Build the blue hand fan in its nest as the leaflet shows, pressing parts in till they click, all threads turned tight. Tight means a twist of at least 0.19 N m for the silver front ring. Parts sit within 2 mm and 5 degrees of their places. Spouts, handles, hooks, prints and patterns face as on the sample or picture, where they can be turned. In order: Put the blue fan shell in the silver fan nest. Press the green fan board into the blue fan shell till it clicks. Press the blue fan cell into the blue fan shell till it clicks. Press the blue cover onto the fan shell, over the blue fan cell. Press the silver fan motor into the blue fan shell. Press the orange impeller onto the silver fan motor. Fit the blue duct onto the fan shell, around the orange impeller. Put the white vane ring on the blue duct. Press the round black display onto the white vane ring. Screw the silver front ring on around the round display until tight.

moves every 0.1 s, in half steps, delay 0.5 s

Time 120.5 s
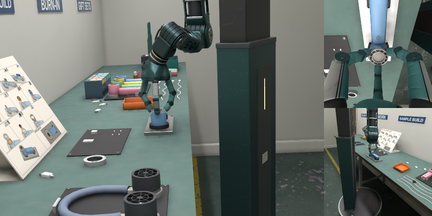C512 R494572594500600500584500446040t500473652i526515652m476514652e533519646

hold
hold
hold
Rt500508497i490494497m510495497
Rt500503499i497498499m503498499
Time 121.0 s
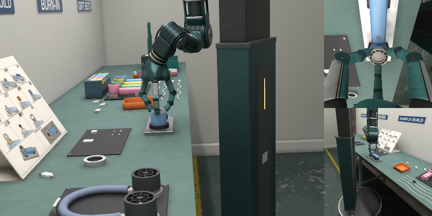C512 R494572594500600500584500446040t500473652i526515652m476514652e533519646

Rt500499500i501500500m499500500
Rt500499500
Rt500498500i501501500m499501500
Rt500498500i502501500m498501500
Rt500494500i504502500m496502500
hold
Ri502501500
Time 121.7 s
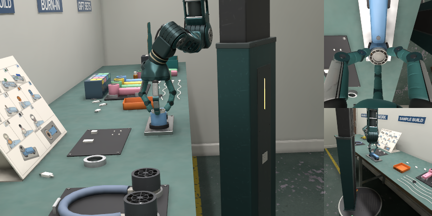C512 R494572594500600500584500446044t500471653i527516652m474515652e533519646

hold
R500498500i499500500
R500492500
R500484500
R500478500
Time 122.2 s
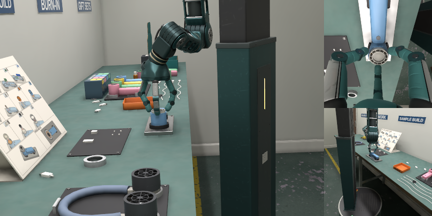C512 R494572594500600500584500446051t500466653i530517652m471517652e533519646

R500478500
R500486500
hold
hold
